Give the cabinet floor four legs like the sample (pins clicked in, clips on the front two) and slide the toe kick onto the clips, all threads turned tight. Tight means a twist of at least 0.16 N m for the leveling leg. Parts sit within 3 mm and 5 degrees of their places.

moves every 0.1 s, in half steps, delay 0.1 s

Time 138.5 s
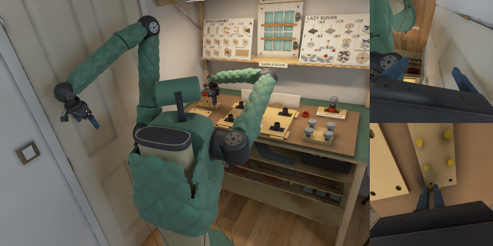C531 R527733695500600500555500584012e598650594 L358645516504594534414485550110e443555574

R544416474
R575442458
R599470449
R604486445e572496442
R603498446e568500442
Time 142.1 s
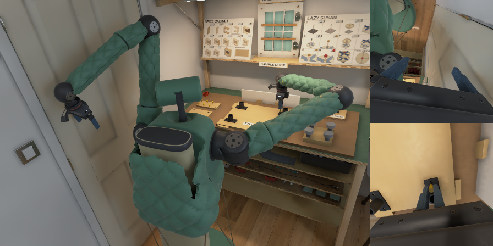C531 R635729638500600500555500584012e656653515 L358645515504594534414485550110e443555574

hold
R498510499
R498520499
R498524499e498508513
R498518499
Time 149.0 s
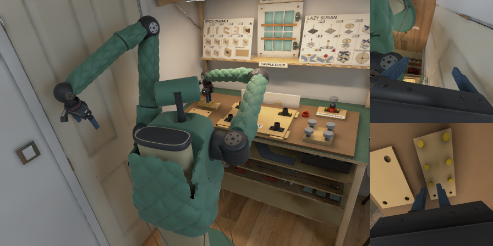C531 R516732702500600500555500583027e587652600 L358645516504594534414485550110e444555574

hold
hold
hold
hold
hold
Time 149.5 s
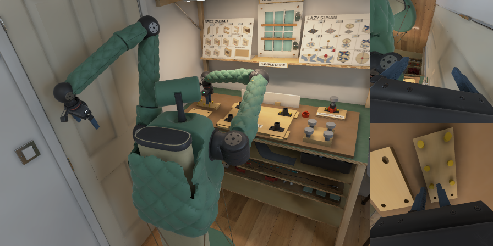C531 R516734702500600500555500584027e587653600 L358645516504594534414485550110e444555574

hold
hold
R503496495
R505496494
hold
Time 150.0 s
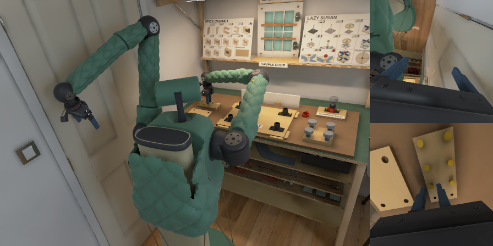C531 R516734702500600500555500584027e587653600 L358645516504594534414485550110e444555574

hold
hold
R501510498
R501522498
R501524498
R499516498
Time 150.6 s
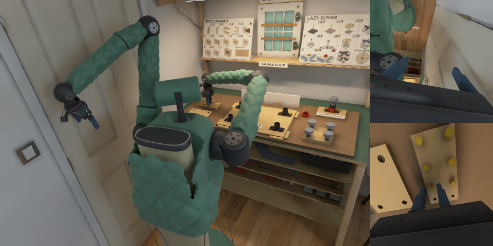C531 R517737702500600500555500584027e588654600 L358645516504594534414485550110e444555574

hold
hold
R501496498500500500473
hold
hold
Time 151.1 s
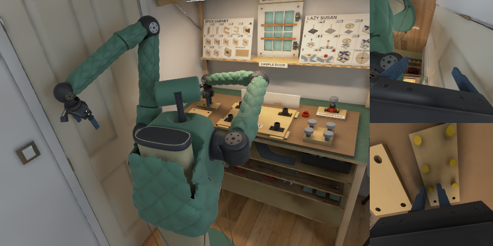C531 R516739702500600500555500584023e588655601 L358645516504594534414485550110e444555574

hold
hold
hold
R501478496
R502456493
R516436483e509470489
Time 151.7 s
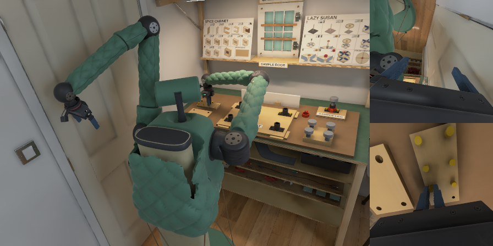C531 R516736702500600500555500584012e588655600 L358645516504594534414485550110e444555574

R531430465e528460475
R553448442
R567474425
R577488418
R577492416
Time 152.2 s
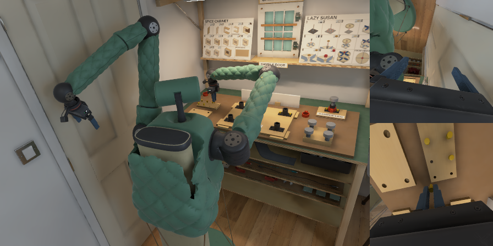C531 R530725687500600501555500584012e604644587 L358645515504594534414485550110e444555574

R576492414e576486435
R576490414
R575488416
R577492416
R577492416
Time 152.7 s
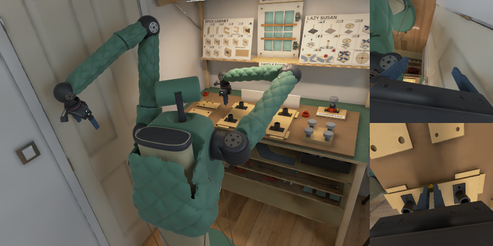C531 R547723668500600500555500584012e621640572 L358645515504594534414485550110e443555574

R575492416e562498422
R577492416e560496417
R573490417
R573490417
R574490415
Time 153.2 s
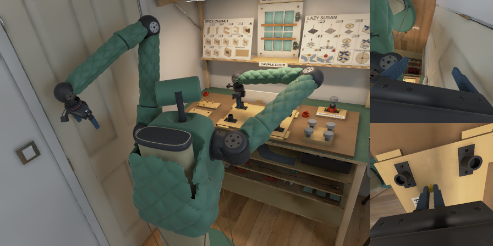C531 R567722646500600500555500584012e638639549 L358645515504594534414485550110e443555574

R575490416e549508406
R575490416e545510402
R573490417e540514404
R571492418e537518403
R571490418e534520400
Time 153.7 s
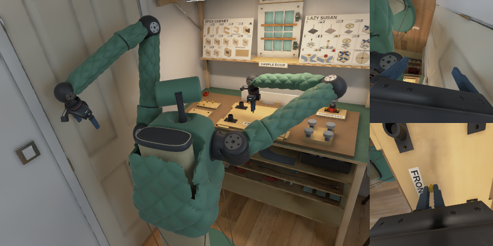C531 R587720625500600500555500584012e651642522 L358645515504594534414485550110e444555574

R572490420e530522399
R573490417
R573492417
R572490420
R570492420e513534398
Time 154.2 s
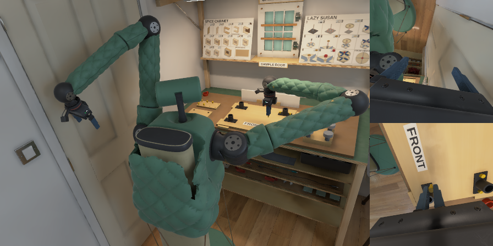C531 R608718601499600500555500584012e660651487 L358645515504594534414485550110e443555574

R566502423e508536403
R559516432e505540415
R540536454
R522546475
R506540492
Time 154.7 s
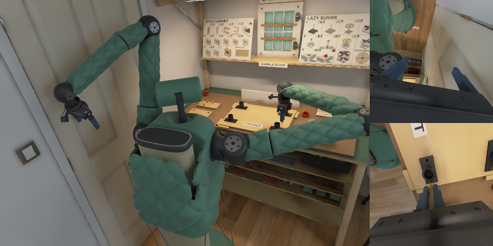C531 R621723587499600500555500584012e661659469 L358645515504594535414485550110e443555575

R499528498
R498512499
hold
hold
hold
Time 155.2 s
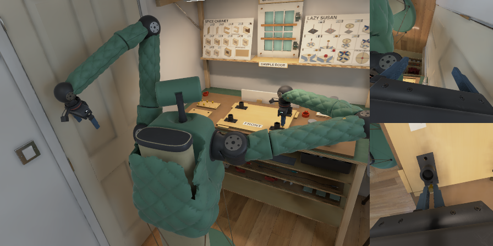C531 R622729587500600500555500584012e661661468 L358645515504594534414485550110e443555575

hold
hold
hold
R496496499
R494496500
R494496502
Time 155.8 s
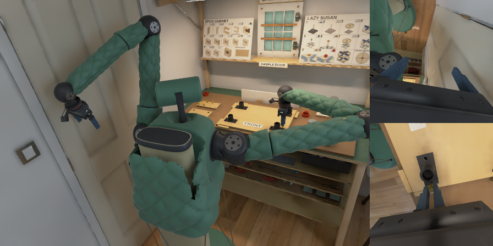C531 R621729587500600500555500584012e661661468 L358645515504594534414485550110e443555575

R494498502
hold
hold
R499508498
R499520498
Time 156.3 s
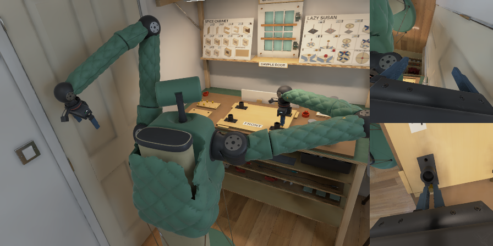C531 R621729587500600500555500584012e661661469 L358645515504594534414485550110e443555575

R500524500
R498520501
R498516499
R498512499e500498506
R498506499
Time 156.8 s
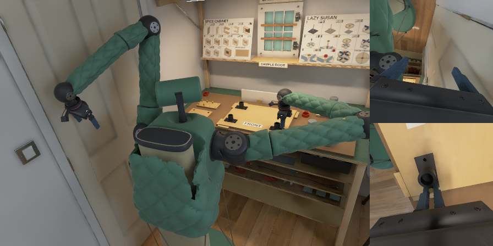C531 R621735587500600500555500584012e662663469 L358645515504594534414485550110e443555575

hold
hold
hold
R498506499
R498514499
R498518499
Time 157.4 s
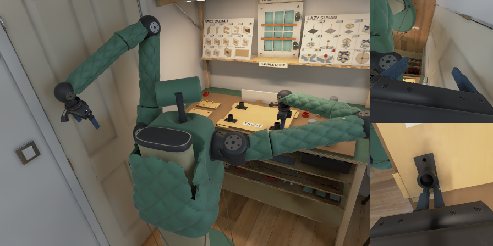C531 R621736587500600500555500584012e662663469 L358645515504594534414485550110e444555575

R498518499
R498522499
R498522499
R498524499
R498522499
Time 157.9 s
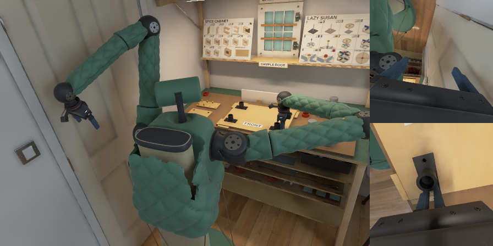C531 R621738587500600500555500584012e662663470 L358645515504594534414485550110e444555575

R498510499
R498498499
R498492499
R498488499
hold
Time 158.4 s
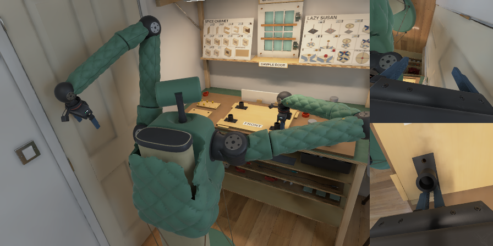C531 R621739587499600500555501584012e662664470 L359645516504594534414485550110e444556575

hold
hold
hold
hold
hold
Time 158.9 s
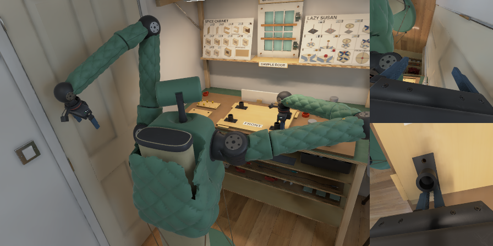C531 R621738587500600500555500584012e662664470 L358645515504594534414485550110e443555575

R498496499
hold
hold
R498494499
R498494499500500500515
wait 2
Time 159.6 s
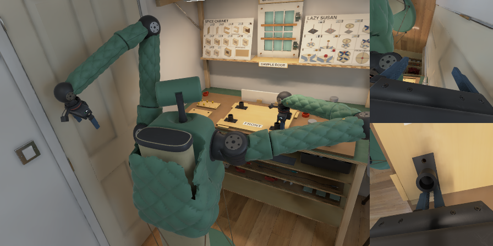C531 R621738587500600500555500584022e662664470 L358645515504594534414485550110e443555575

hold
R498486499
R496458501
R489432512
R471422534
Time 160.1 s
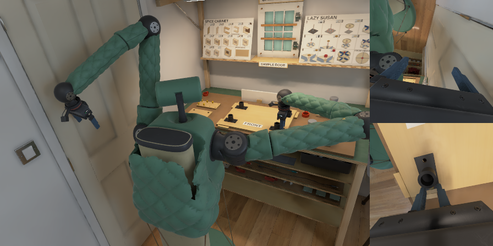C531 R621731588499600500555500584027e662662470 L359645515504594534414485550110e443555575

R451434559e494446577
R434464579
R428490587
R428502591
R429502589e477468622
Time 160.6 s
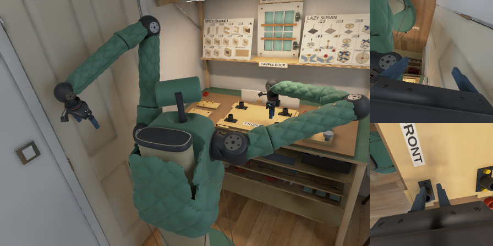C531 R606723607500600499555501583027e659651495 L358645516504594534414485550110e444555575

R425500590
R425500590
R426502592
R428502591e459486617
R426502592e452486617
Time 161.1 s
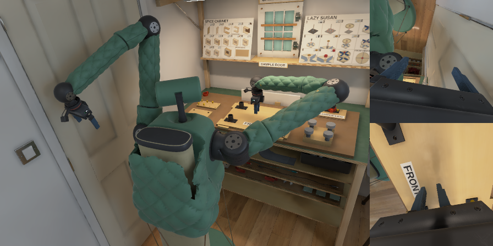C531 R589724629500600500555501583027e653646520 L358645515504594534414485550110e443555574

R428500591e449490612
R428500587
R428500587
R427500589
R426502592e432506605
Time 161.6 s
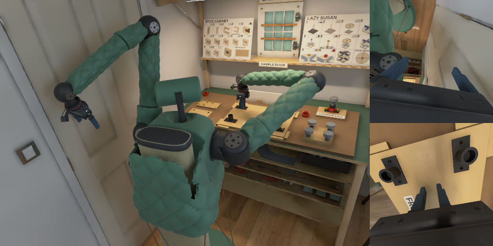C531 R569725655500600500555501584027e637644553 L358645515504594534414485550110e443555574

R427502589
R427500589
R428500591
R431502588e419516590
R428502591
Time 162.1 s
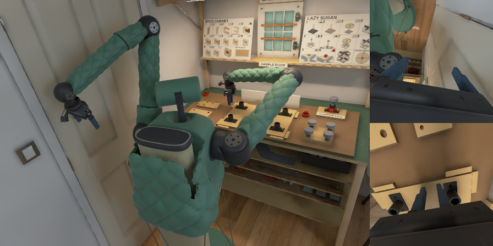C531 R550727679500600499555501584027e618645576 L358645516504594534414485550110e443555574

R429502589
R429502589
R432500586
R433502583
R440506577
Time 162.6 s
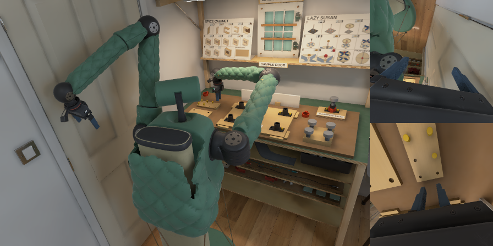C531 R532728703500600499555501583027e595651595 L358645516504594534414485550110e443555574

R450514563
R467520543502502499500
R486520521
R498518507502500499500
hold
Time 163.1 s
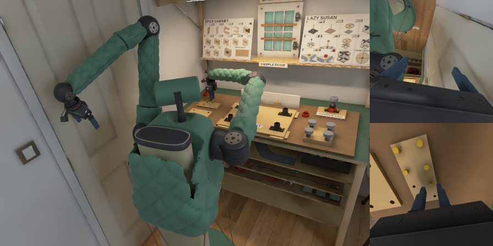C531 R524733713500600499556501583027e584657603 L358645516504594534414485550110e444555574

R499500498
hold
hold
hold
hold
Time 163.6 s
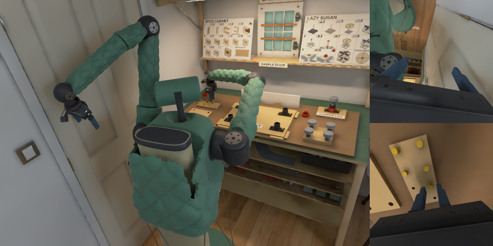C531 R524734714500600500555500583027e583658603 L358645516504594534414485550110e443555574

hold
hold
R503496495
R505496494
hold
hold
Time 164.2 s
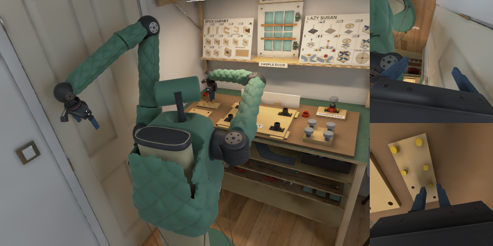C531 R524734713500600500555500583027e584658603 L358645516504594534414485550110e443555574

hold
R501510496e488508508
R499522496e488514508
R499524496e490522509
R499516498
hold
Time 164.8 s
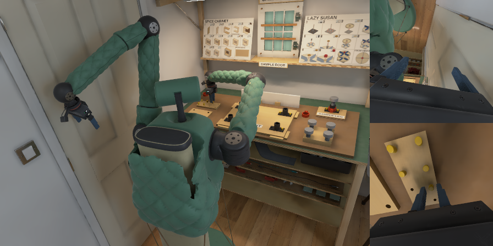C531 R524738713500600500555500583027e583658603 L358645516504594534414485550110e444555574

hold
R501496496500500500473
hold
hold
hold
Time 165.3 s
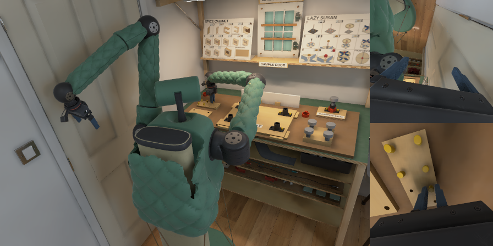C531 R524739713500600500555500583012e583659604 L358645516504594534414485550110e443555574

hold
hold
R501478498
R503458495
R514440479
R529438458
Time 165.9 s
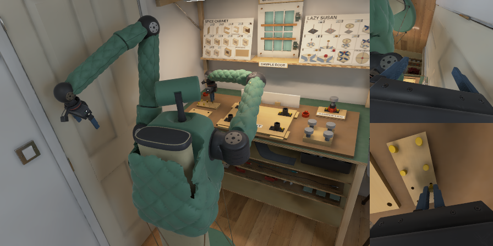C531 R524734713500600500555500583012e584657603 L358645516504594534414485550110e443555574

R548454433
R558474417
R566488409
R567490406e581478437
R566492407e578482434
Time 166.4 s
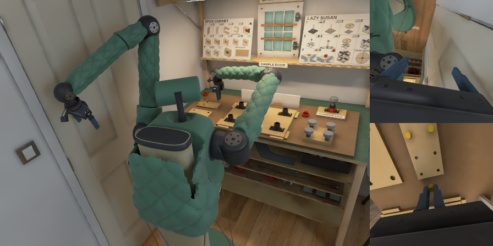C531 R538725694500600501555499583012e602648590 L358645515504594534414485550110e444555574

R564490407e576488433
R564490407e575494431
R566490407e572494428
R564490409e566494428
R566490409
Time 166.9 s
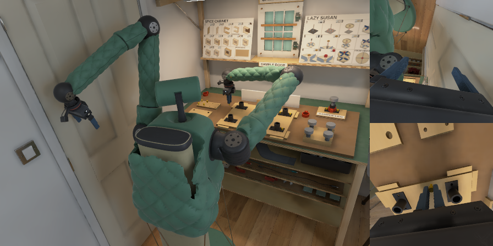C531 R554724671500600500555500583012e622643571 L358645515504594534414485550110e443555574

R566490407
R564490407
R564490407e557500413
R562490410e551500413
R563488412e548502410
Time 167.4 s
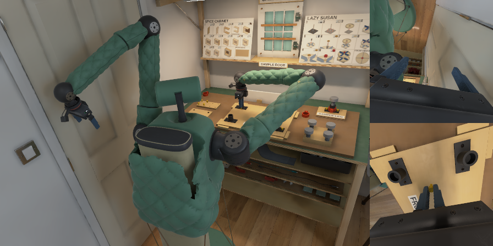C531 R573721645500600500555500583012e642641542 L358645515504594534414485550110e443555574

R564490409
R562488410
R562490410
R562490408e536516399
R562488408e531514396
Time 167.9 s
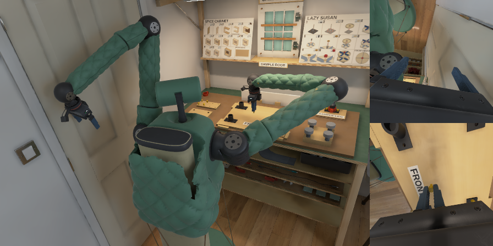C531 R590720621500600500555500583012e654644515 L359645515504594534414485550110e444555574

R558488411e527520398
R561492412e526530394
R556502418e520532402
R551514426
R536532447
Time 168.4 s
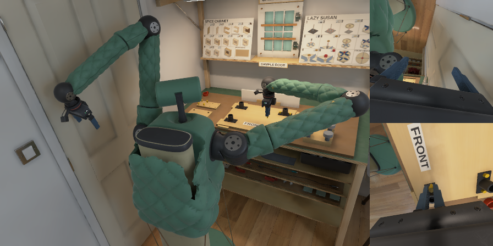C531 R605720599500600500555500583012e660651487 L358645515504594534414485550110e444556575

R518544471
R503540491
R499528496
R498512499
hold
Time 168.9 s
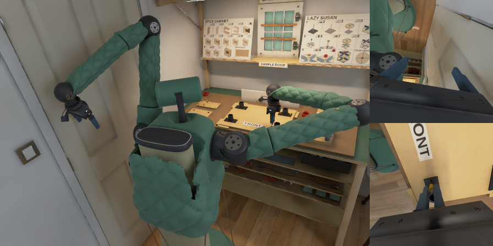C531 R608729596500600500555500583012e661656483 L358645516504594534414485550110e443556575

hold
hold
hold
hold
hold
R496496499
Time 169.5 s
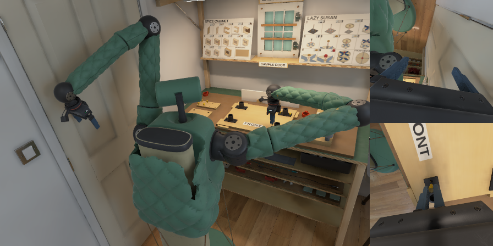C531 R608729596500600500555500583012e661656483 L358645515504594534414485550110e444556575

R494498500
R492498502
hold
hold
hold
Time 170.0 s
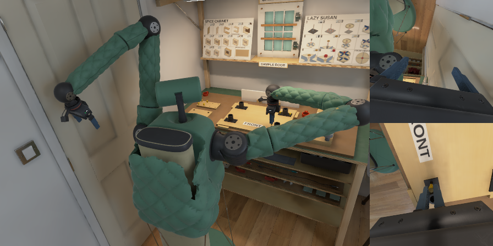C531 R607729596500600500555500583012e661656484 L358645515504594534414485550110e443556575

R498498499
R499508498
R499520498
R499524498e500506508
R498522499e500502508
R498514499
